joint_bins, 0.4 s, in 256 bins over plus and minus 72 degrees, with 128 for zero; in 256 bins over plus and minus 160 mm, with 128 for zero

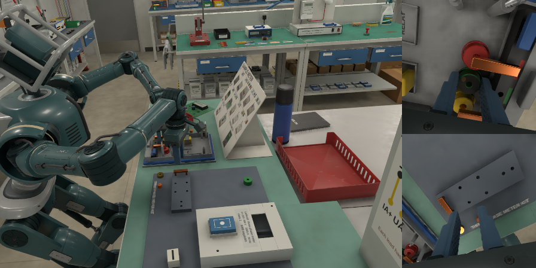R joints 108 42 -95 96 -76 96 -101, 470 -188 140, -1 0 -100, -41 -91 0, 25. L joints 105 28 -108 104 100 -76 -24, 434 86 33, 0 0 -100, -99 11 0, 29. Torso joints 266. Base. Camera 420 -1019 710, 13 85 -51, 98 -18 -5

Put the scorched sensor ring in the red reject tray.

128 134 127 131 127 128 133 102 132 128 131 128 132 124 127 0 129 128 128 128
